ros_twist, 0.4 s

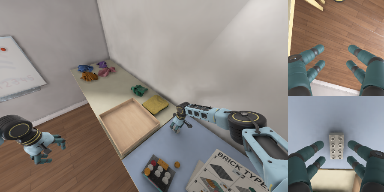R 543 -264 42, 0 0 -100, -62 78 0, 45, tips 18 -31 131, 19 30 131, -19 31 131, -19 -31 131. L 329 420 222, 1 0 -100, -86 51 -1, 45, tips 18 31 131, 19 -30 131, -19 -31 131, -19 30 131. Base. Camera 137 -2 739, 74 -2 -67, -3 -100 0

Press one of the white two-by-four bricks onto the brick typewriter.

right_twist: {linear: {x: -0.001, y: 0.001, z: -0.035}, angular: {x: 0.00, y: 0.00, z: 0.00}}
right_gripper: {position: 0.026}
right_thumb: {thumb_x: 0.000, thumb_y: 0.032, thumb_z: -0.005}
right_index: {index_x: 0.000, index_y: -0.042, index_z: -0.008}
right_middle: {middle_x: 0.000, middle_y: -0.041, middle_z: -0.009}
right_ring: {ring_x: 0.000, ring_y: 0.039, ring_z: -0.008}
left_twist: {linear: {x: 0.000, y: 0.000, z: 0.000}, angular: {x: 0.00, y: 0.00, z: 0.00}}
left_gripper: {position: 0.045}
left_thumb: {thumb_x: 0.000, thumb_y: 0.000, thumb_z: 0.000}
left_index: {index_x: 0.000, index_y: 0.000, index_z: 0.000}
left_middle: {middle_x: 0.000, middle_y: 0.000, middle_z: 0.000}
left_ring: {ring_x: 0.000, ring_y: 0.000, ring_z: 0.000}
cmd_vel: {linear: {x: 0.000, y: 0.000}, angular: {z: 0.000}}
